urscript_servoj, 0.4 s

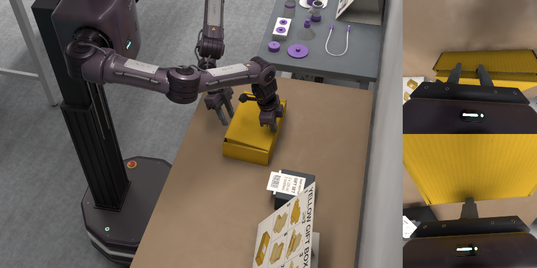R joints 84 7 -106 54 -63 -1 145, 620 -38 91, 19 6 -98, 8 99 7, 0. L joints 83 24 -114 107 -45 -32 143, 451 -7 81, 38 -25 -89, 36 93 -10, 40. Torso joints 792. Base. Camera 703 -1285 1456, -18 64 -74, 98 21 -6
servoj([1.4612, 0.1240, -1.8576, 0.9509, -1.0934, -0.0249, 2.5223]) # right
rq_move(255) # right
servoj([1.4553, 0.4227, -1.9848, 1.8652, -0.7879, -0.5669, 2.4956]) # left
rq_move(163) # left
set_torso([0.792])
set_base([0.000, 0.000, 0.0000])

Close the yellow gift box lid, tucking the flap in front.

servoj([1.4512, 0.1250, -1.8618, 0.9519, -1.0882, -0.0262, 2.5194]) # right
servoj([1.5431, 0.5231, -1.9383, 1.9529, -0.9106, -0.4370, 2.5828]) # left
rq_move(255) # left
set_torso([0.791])
set_base([0.000, 0.000, 0.0006])
